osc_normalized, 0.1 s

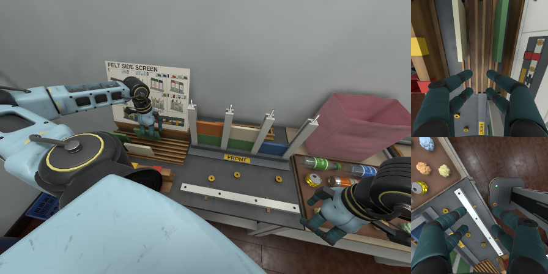R 346 -124 238, 0 0 -100, -100 0 0, 42, tips 18 -29 131, 19 29 131, -19 29 131, -19 -29 131. L 279 501 155, 0 -1 -100, 87 50 -1, 23, tips 19 19 132, 19 -19 131, -19 -19 131, -19 19 131. Base. Head 41 52. Camera 109 50 664, 46 40 -79, 65 -76 0

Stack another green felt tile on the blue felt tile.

[0.000, 0.000, 0.000, 0.000, 0.000, 0.000, 0.24, 0.000, 0.000, 0.000, 0.000, 0.000, 0.000, 0.000, 0.000, 0.000, 0.000, 0.000, 0.000, -0.014, 0.137, -0.031, 0.000, 0.000, 0.000, 0.60, 0.000, 0.000, 0.000, 0.000, 0.000, 0.000, 0.000, 0.000, 0.000, 0.000, 0.000, 0.000, 0.000, 0.000, 0.000, 0.000, 0.000]
